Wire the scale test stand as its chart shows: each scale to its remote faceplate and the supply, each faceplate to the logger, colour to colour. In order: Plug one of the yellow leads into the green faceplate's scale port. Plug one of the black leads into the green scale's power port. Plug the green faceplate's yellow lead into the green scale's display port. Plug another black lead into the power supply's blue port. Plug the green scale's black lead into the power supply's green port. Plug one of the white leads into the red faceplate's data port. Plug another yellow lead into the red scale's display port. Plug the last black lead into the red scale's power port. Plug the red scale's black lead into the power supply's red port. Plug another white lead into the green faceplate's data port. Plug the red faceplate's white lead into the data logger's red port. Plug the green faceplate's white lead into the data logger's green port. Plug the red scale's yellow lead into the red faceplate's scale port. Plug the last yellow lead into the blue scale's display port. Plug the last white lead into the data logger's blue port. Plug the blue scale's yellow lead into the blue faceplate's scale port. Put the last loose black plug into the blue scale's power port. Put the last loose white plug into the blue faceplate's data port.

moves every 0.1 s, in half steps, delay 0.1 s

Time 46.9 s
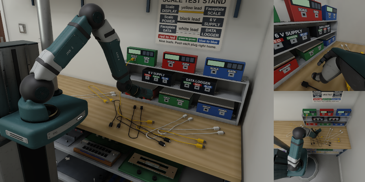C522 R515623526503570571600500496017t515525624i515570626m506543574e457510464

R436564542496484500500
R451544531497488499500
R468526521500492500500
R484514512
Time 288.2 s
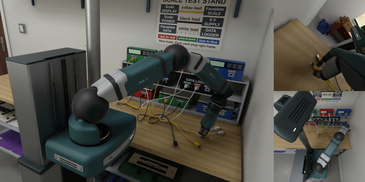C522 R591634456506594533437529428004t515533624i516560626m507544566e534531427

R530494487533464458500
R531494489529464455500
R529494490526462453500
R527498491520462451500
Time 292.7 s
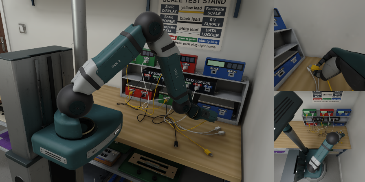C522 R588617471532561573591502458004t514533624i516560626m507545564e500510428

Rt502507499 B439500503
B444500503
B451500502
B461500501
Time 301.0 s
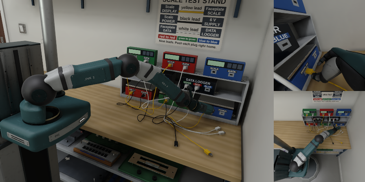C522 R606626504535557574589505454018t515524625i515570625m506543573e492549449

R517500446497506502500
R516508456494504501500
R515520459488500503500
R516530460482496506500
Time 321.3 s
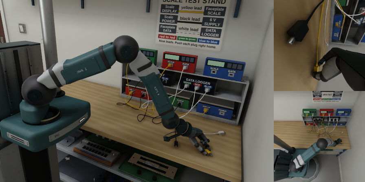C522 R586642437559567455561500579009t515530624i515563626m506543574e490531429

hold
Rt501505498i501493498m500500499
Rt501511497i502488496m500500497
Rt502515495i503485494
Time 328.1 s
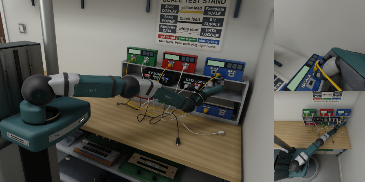C522 R613574506535444575589493454005t513531625i516557626m506545564e494574451

hold
hold
hold
hold
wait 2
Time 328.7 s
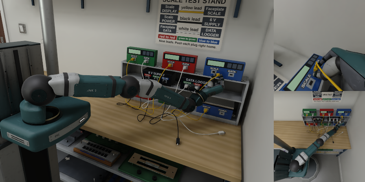C522 R613574506535444575589493454005t513531625i516557626m506545564e494574451

hold
hold
hold
hold
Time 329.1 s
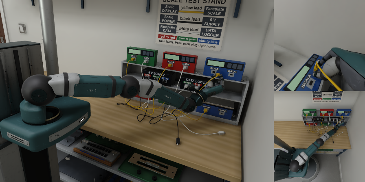C522 R613574506535444575589493454005t513531625i516557626m506545564e494574451

hold
hold
hold
hold
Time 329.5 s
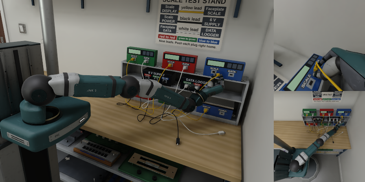C522 R613574506535444575589493454005t513531625i516557626m506545564e494574451

hold
hold
hold
hold
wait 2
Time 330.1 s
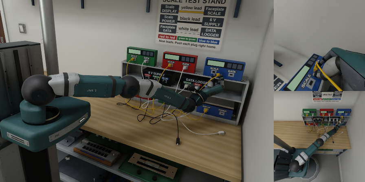C522 R613574506535444575589493454005t513531625i516557626m506545564e494574451

hold
hold
hold
hold
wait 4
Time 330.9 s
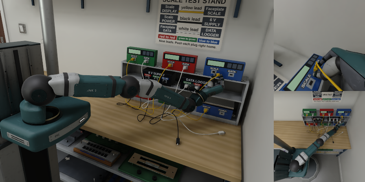C522 R613574506535444575589493454005t513531625i516557626m506545564e494574451

hold
hold
hold
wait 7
R492496507500498504500
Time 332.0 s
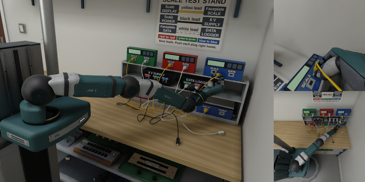C522 R613574506535444575589493454005t513531625i516557626m506545564e494574451

R483492514501494509500
R481488518502494511500t502511497i502490497
R482492517502494508500t502513497i502488496
R491496512t502511497i501490497m500500499
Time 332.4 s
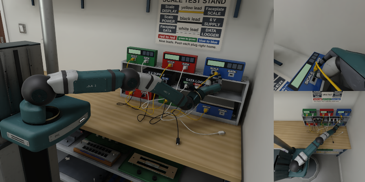C522 R609572509535445576590499457005t513531625i516557626m506545564e493563453

Ri501491497
R500498504m500500501
R503498505m500500501
R503500505
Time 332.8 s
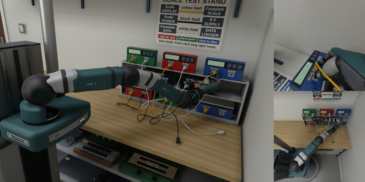C522 R609572510535445576591500458005t513531625i516557626m506545564e493564453

R501500506
R501502506
R501502506500500500500i502490497
R501502506t502513497i502489497
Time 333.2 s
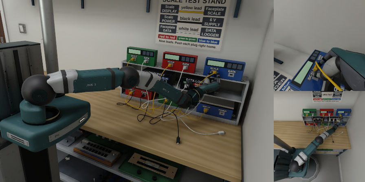C522 R609572511534445576591499459005t514531625i516557626m506545564e493565453

R500500504t502511497i502490497m500500499
Rt501513497i501489496
R501498506t502514496i502487495
Rt501516496i502486495
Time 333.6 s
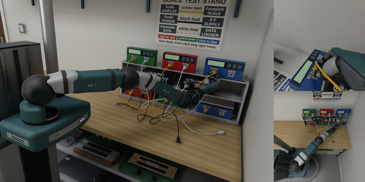C522 R609572512534445576591499459005t515531625i516557626m506545563e493566454

Rt502518495i503485495
R500500504498500501500t502522493i503481492
R496502509493502504500t503531488i505472487
R494502513489502504500t503532487i505470485
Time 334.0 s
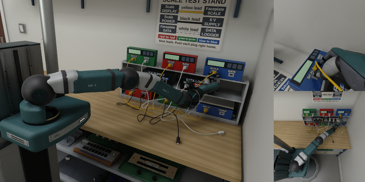C522 R609573512535446577591500459005t515531625i517556626m506545563e493564454

R495500512490502503500
R499500510496500500500t504532487
R498502513
R500502516
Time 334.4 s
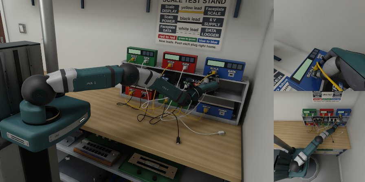C522 R609573513537450579590499457004t515532625i516556626m506545563e493562454

R502500520
R501500522498498501500
R502500524
R502500524
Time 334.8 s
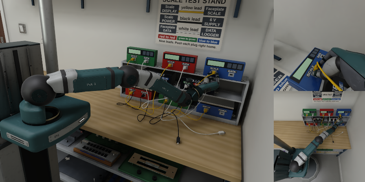C522 R610573515536451579591499458004t515532625i516556626m506545563e492565454

hold
hold
hold
hold
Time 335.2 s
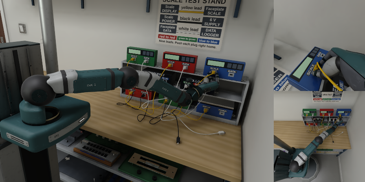C522 R610573515536451579591499458004t516532625i516556626m506545563e492565455

R503498512t503531487
R502500508t502522492i504481491m500500502
Rt500505498i500500498m500500505
R502498508t499494499i498512499m500500506
R500494504t497493499i493513499m500498508
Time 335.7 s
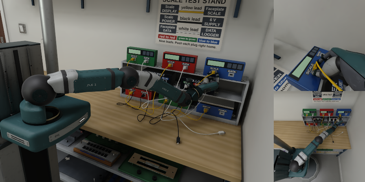C522 R610573516536451579591499458006t517532624i519560625m506545567e492565455

R501498502t498495500i496508500m500499507
R499500494t498492500i496509500m500499504
R496504486500502500500t498493500m500500502
R493508472500504500500t500497500i499503500
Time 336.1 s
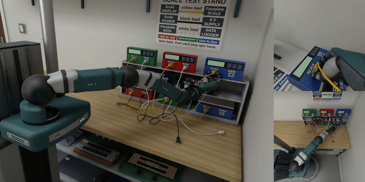C522 R609573515536451579591499458019t514524624i514571625m506543574e492563454

R487510461500504500500i501499500
R482510453500504500500t501502500i501497500
R480512445500506500500
R476512431499508498500
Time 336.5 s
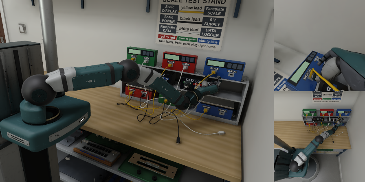C522 R606576504540451578589499454018t515524624i515570625m507543574e493555451

R470512420501510497500
R467512415502510499500
R466512418501510502500
R462510430500508507500
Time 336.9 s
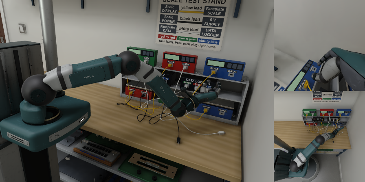C522 R599579486545452575585499448017t515524624i515569625m507543574e492544444

R454510444500504516500
R437512451500502532500
R418516455498500548500
R405520463498498557500
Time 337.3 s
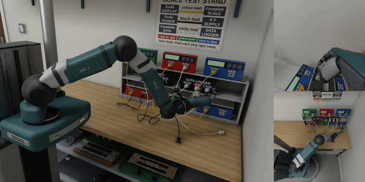C522 R586583475557464574582518446017t515524624i515569625m507543574e485525439

R399526473499498565500
R401534488498498573500
R402540502497498575500
R402542511497500578500
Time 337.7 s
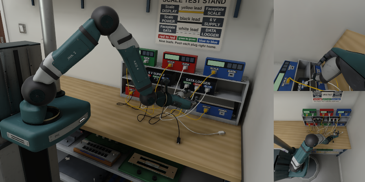C522 R565591471566497575563556447017t515524624i515569625m507543574e467504435

R404542514495502579500
R409540514491504577500
R417538513490504571500
R439528510489504553500
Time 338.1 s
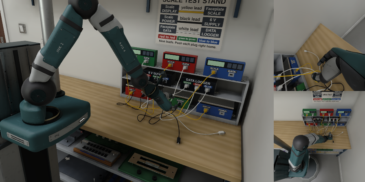C522 R545601473560535572523579443017t515524624i515569625m507543574e452494433

R460516507492502535500
R480508505497500518500
hold
hold
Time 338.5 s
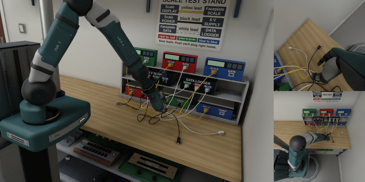C522 R540604474554546570510579440017t515524624i515569625m507543574e450493433

hold
R500500500500500500500
hold
B504500501
B516500501
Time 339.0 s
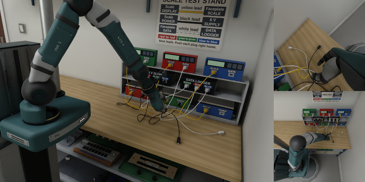C522 R540604474554547570510579440017t515524624i515569625m507543574e451493433

B532500501
B544500500
B550500501
B548500501
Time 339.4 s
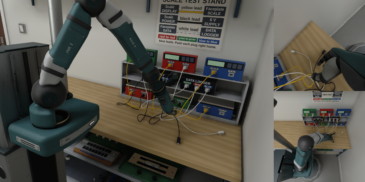C522 R556604466554547570510579440017t515524624i515569625m507543574e466493426

B539500501
B524500500
hold
hold
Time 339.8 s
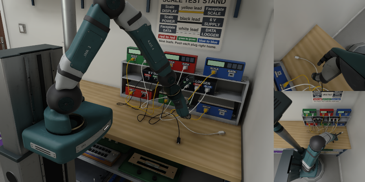C522 R566604462553547571510579440017t515524624i515569625m507543574e476493421

hold
hold
hold
hold
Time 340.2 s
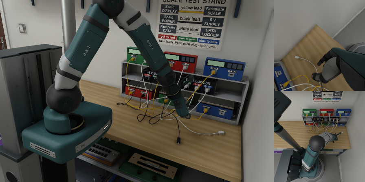C522 R566604462553547570510579440017t515524624i515569625m507543574e476493421

R496496500499506514500t500496500i500504500
R492498498496514533500
R483518494490524554500
R474542494481534571500
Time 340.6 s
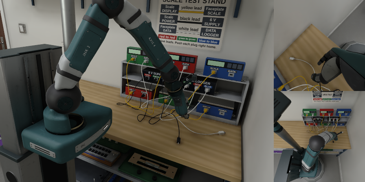C522 R563606461548561563486576437022t515521624i515573625m506543574e478494422

R470564496473540581500
R472580495462542582500
R480590498456540576500
R489590502454536568500
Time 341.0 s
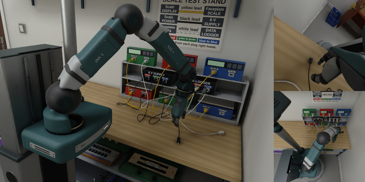C522 R556623459517593532431534436023t515520624i515573625m506543574e499512433

R495572503462526550500
R498548501474516531500
R499524498486508515500
R499512498494504506500
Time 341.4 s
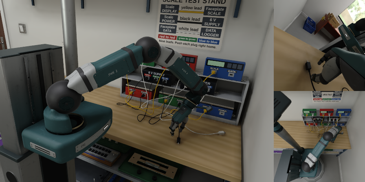C522 R555634459494599511418501443023t515520624i515573625m506543574e511534440

hold
hold
hold
hold
hold
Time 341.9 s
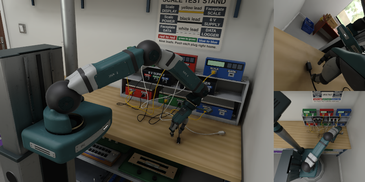C522 R555635458493599510418500443023t515520624i515573625m506543574e511535440

R504504495500502500500
R507508492498504501500
R510514485497506499500
R511520482498508497500
R508520486499506498500
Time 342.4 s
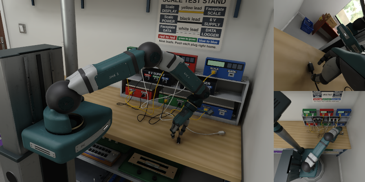C522 R557637456494599509415500447023t515520624i515573625m506543574e513537439

R504518491497504499500
R501514495
R502508496
R502504499500500500500
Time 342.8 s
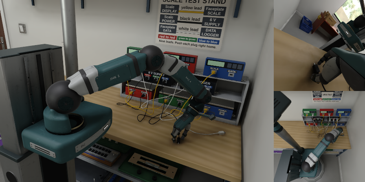C522 R558641454495600508414500449023t515520624i515573625m506543574e514540438

hold
hold
Rt500504500i500496500
hold
